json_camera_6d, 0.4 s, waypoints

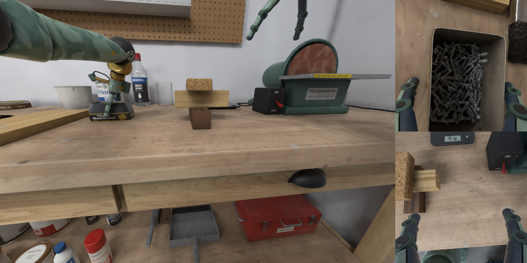R 154 -193 263, -3 63 78, 99 -6 9, 83, tips 0 -50 96, 0 49 97. L -271 -70 420, -38 84 38, -18 -47 86, 83, tips 0 50 96, 0 -49 97. Camera 983, 0 -94 -33
{"right": {"position": [0.154, -0.193, 0.263], "rotation": [-0.103, -0.774, 0.625, 0.994, -0.062, 0.087], "gripper": 0.083, "thumb": [0.000, -0.050, 0.096], "index": [0.000, 0.049, 0.097]}, "left": {"position": [-0.271, -0.070, 0.420], "rotation": [-0.906, -0.263, -0.332, -0.179, -0.473, 0.863], "gripper": 0.083, "thumb": [0.000, 0.050, 0.096], "index": [0.000, -0.049, 0.097]}}

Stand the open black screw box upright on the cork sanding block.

{"right": {"position": [0.154, -0.193, 0.263], "rotation": [-0.103, -0.774, 0.624, 0.994, -0.062, 0.087], "gripper": 0.083, "thumb": [0.000, -0.050, 0.096], "index": [0.000, 0.049, 0.097]}, "left": {"position": [-0.271, -0.070, 0.420], "rotation": [-0.906, -0.263, -0.331, -0.178, -0.473, 0.863], "gripper": 0.071, "thumb": [0.000, 0.043, 0.098], "index": [0.000, -0.032, 0.098]}}
